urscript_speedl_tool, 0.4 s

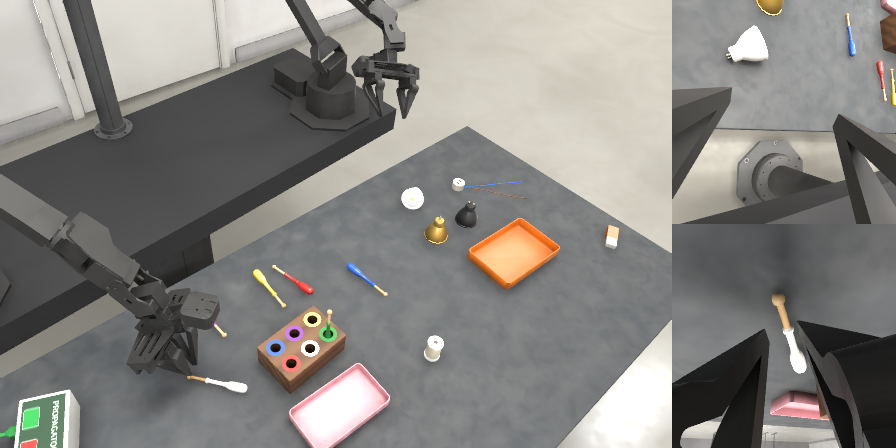R -193 816 459, 39 90 -17, 20 10 97, 20. L 161 687 1019, 8 72 -69, -83 -34 -45, 66. Camera 855, 4 72 70, 100 -6 0

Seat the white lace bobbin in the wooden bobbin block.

speedl(in_tool([0.012, 0.001, 0.052, 0.02, 0.05, 0.03]), a=5) # right
rq_move(181) # right
speedl(in_tool([0.000, 0.000, 0.000, 0.00, 0.00, 0.00]), a=5) # left
rq_move(0) # left
